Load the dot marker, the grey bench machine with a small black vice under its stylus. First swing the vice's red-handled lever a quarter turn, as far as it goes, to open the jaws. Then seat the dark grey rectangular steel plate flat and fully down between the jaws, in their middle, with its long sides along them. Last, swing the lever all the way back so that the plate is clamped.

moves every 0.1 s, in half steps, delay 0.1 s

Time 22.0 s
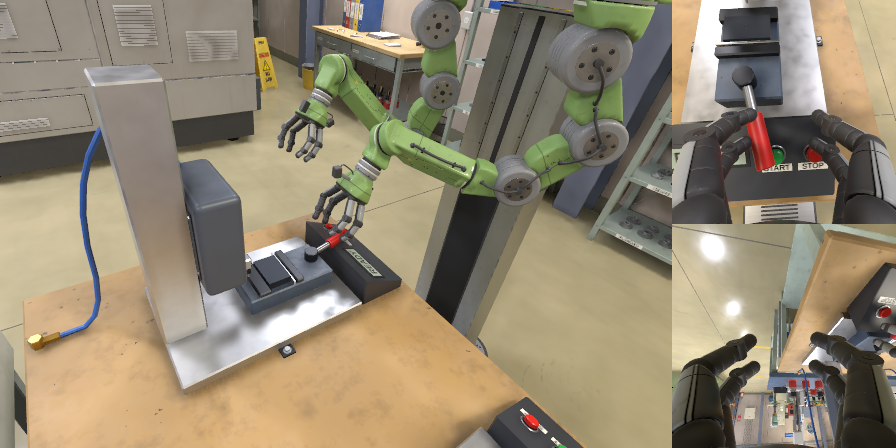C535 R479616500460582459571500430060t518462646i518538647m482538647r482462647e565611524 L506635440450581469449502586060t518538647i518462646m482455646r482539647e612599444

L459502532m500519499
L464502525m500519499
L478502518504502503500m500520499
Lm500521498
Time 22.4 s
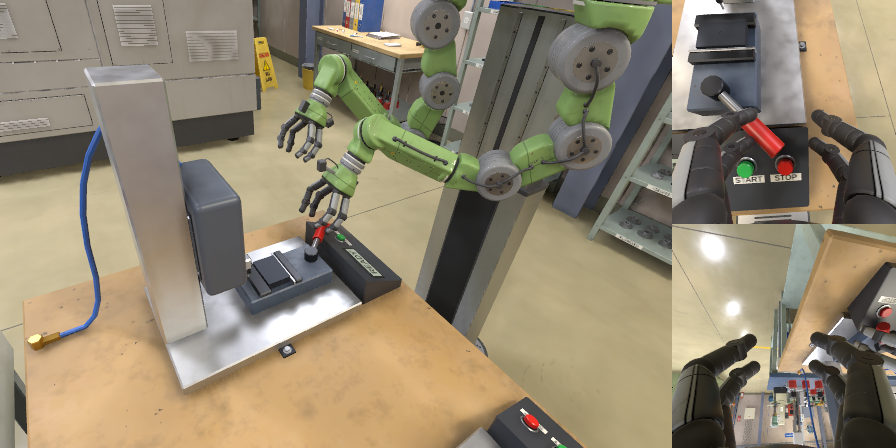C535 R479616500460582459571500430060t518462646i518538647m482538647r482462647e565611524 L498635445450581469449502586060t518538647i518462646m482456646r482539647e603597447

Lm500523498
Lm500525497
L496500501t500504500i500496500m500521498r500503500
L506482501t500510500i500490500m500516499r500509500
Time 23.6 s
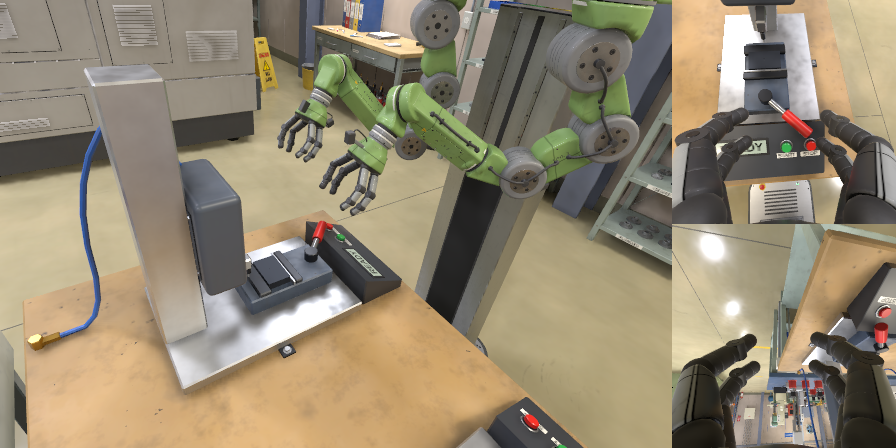C535 R479616500460582459571500430060t518462646i518538647m482538647r482462647e565611524 L513611433449581471450499587079t518548647i518452646m482453646r482548647e615593444

Lm500499500
L502500500
hold
hold
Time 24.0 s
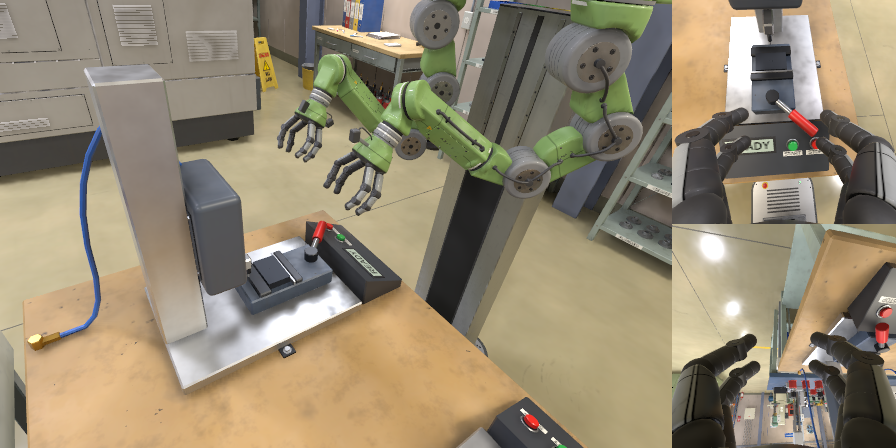C535 R479616500460582459571500430060t518462646i518538647m482538647r482462647e565611524 L514611432449581471450500587079t518548647i518452646m482452646r482548647e615592443

hold
hold
L504500499
hold
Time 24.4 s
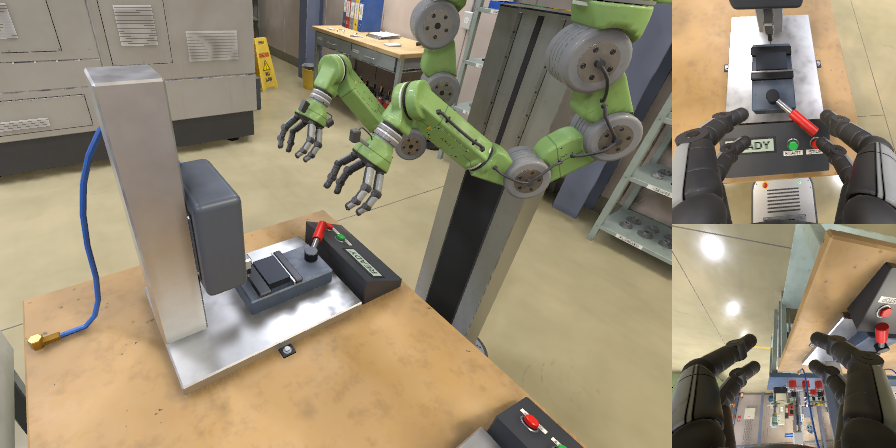C535 R479616500460582459571500430060t518462646i518538647m482538647r482462647e565611524 L514611432449581470450500586079t518548647i518452646m482452646r482548647e615592443

hold
hold
L502498500
hold
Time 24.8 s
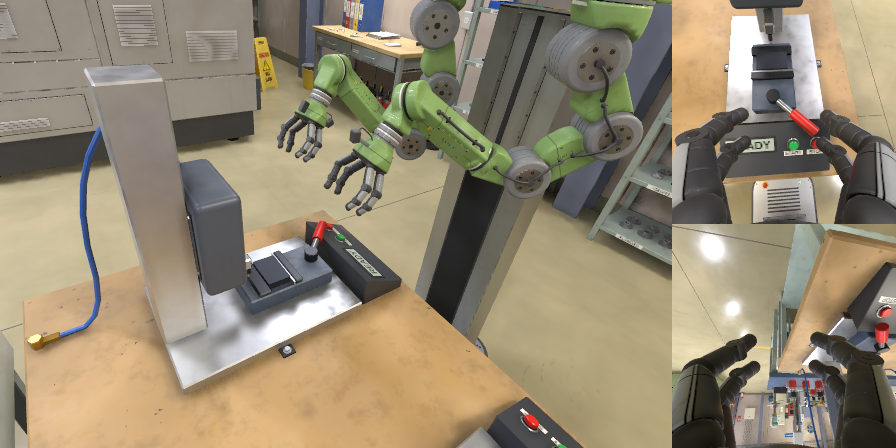C535 R479616500460582459571500430060t518462646i518538647m482538647r482462647e565611524 L514611432449581470450500586079t518548647i518452646m482452646r482548647e616592443

hold
hold
hold
hold
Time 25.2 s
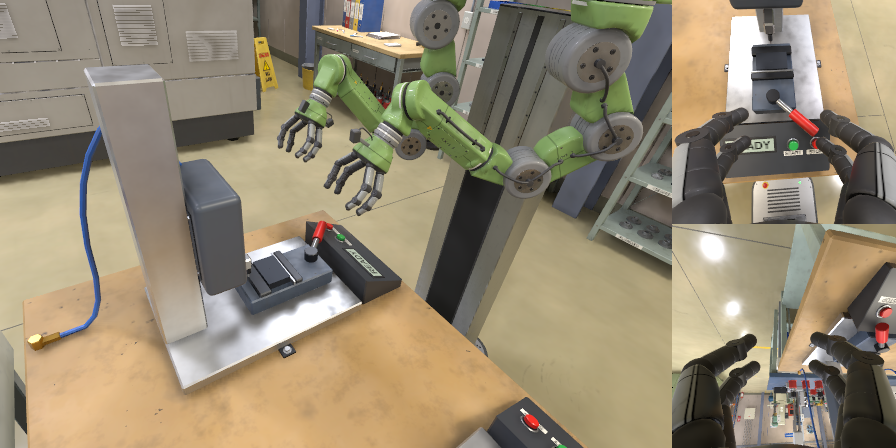C535 R479616500460582459571500430060t518462646i518538647m482538647r482462647e565611524 L514611432449581470450500586079t518548647i518452646m482452646r482548647e615592443

hold
hold
hold
hold
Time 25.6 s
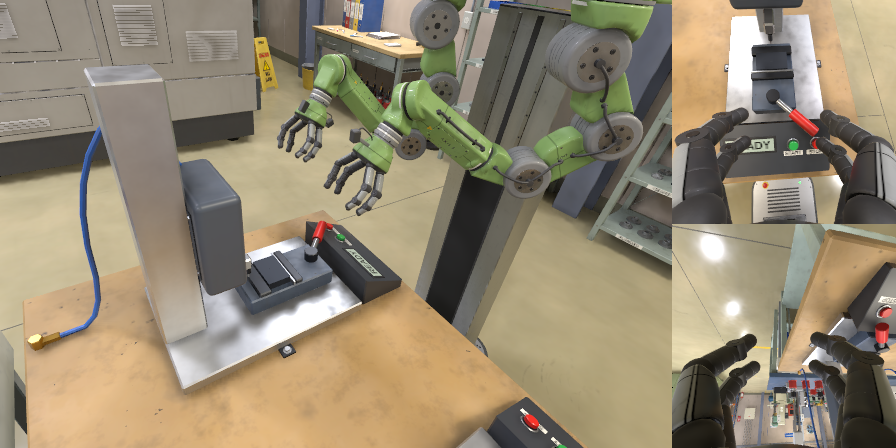C535 R479616500460582459571500430060t518462646i518538647m482538647r482462647e565611524 L514611432449581470450500586079t518548647i518452646m482452646r482548647e615592443

hold
hold
hold
hold
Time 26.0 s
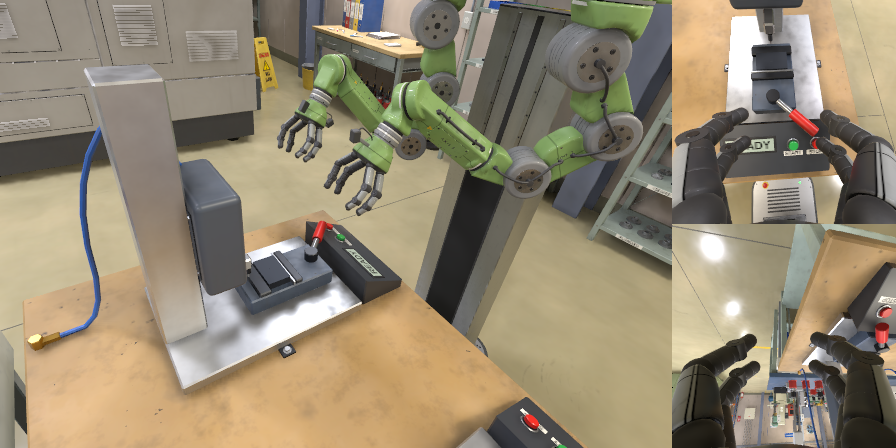C535 R479616500460582459571500430060t518462646i518538647m482538647r482462647e565611524 L514611432449581470450500586079t518548647i518452646m482452646r482548647e615592443

done
